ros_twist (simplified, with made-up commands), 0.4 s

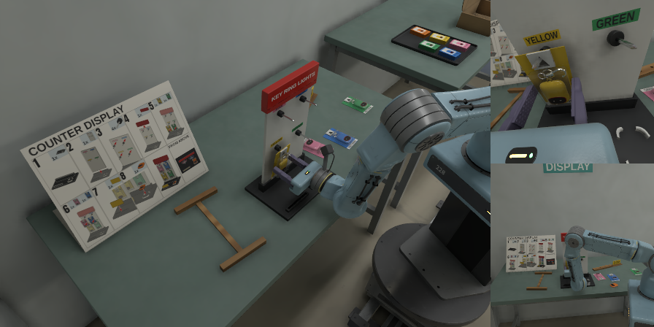R 546 -245 114, 40 -91 9, -92 -40 1, 57. Base. Camera 975 399 850, -29 -65 -70, -92 40 0

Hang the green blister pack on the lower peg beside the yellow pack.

twist: {linear: {x: -0.006, y: 0.008, z: 0.000}, angular: {x: 0.00, y: 0.00, z: 0.00}}
gripper: {position: 0.065}
cmd_vel: {linear: {x: 0.000, y: 0.000}, angular: {z: 0.000}}
